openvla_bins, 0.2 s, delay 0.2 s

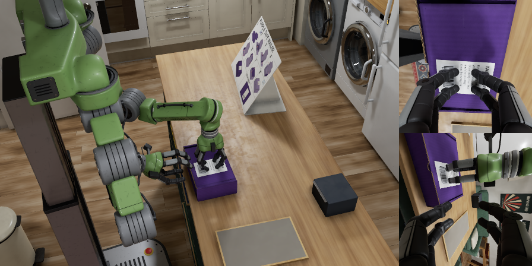R -52 122 1492, 89 14 43, 40 -70 -59, 50, tips 18 -33 147, 18 33 147, -18 33 147, -18 -33 147. L 42 115 1629, 4 76 65, 97 -19 15, 22, tips 18 18 146, 18 -20 147, -18 -20 147, -18 19 146. Base. Camera 2112, -5 -75 -66

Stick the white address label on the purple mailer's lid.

129 128 128 128 128 128 101 128 128 128 128 128 128 128 128 128 128 128 128 127 124 123 128 128 128 51 128 129 128 128 128 128 128 128 128 128 128 128 128 128 128
